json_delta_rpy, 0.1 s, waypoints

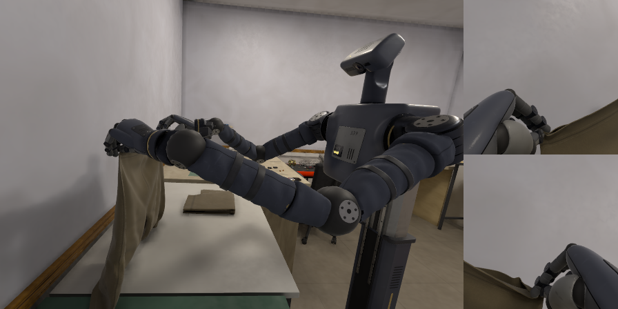R 755 -269 422, 77 6 -63, 63 -8 77, 0, tips 9 55 118, 20 40 120, 4 61 128, -12 49 121, -27 51 109. L 799 76 423, 50 -62 -61, -58 29 -76, 0, tips 10 -51 120, 21 -55 126, 4 -59 128, -13 -47 122, -28 -49 109. Base. Camera 649 636 532, -20 -96 -20, -98 19 6

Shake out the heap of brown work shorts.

{"right": {"position": {"x": -43.4, "y": 5.0, "z": -8.4}, "rotation": {"roll": 0.0, "pitch": 1.3, "yaw": 0.9}, "thumb": {"thumb_x": 10.3, "thumb_y": 17.6, "thumb_z": -10.9}, "index": {"index_x": -0.3, "index_y": -4.0, "index_z": -2.4}, "middle": {"middle_x": 0.4, "middle_y": -15.2, "middle_z": -7.6}, "ring": {"ring_x": 0.0, "ring_y": 0.5, "ring_z": 0.0}, "little": {"little_x": 0.0, "little_y": 0.6, "little_z": 0.0}}, "left": {"position": {"x": -43.8, "y": 5.7, "z": -8.5}, "rotation": {"roll": 1.1, "pitch": 2.4, "yaw": -1.6}, "thumb": {"thumb_x": 9.4, "thumb_y": -20.8, "thumb_z": -12.3}, "index": {"index_x": -1.4, "index_y": 22.5, "index_z": -10.3}, "middle": {"middle_x": 0.7, "middle_y": 15.8, "middle_z": -8.3}, "little": {"little_x": 0.0, "little_y": -1.4, "little_z": 0.0}}}
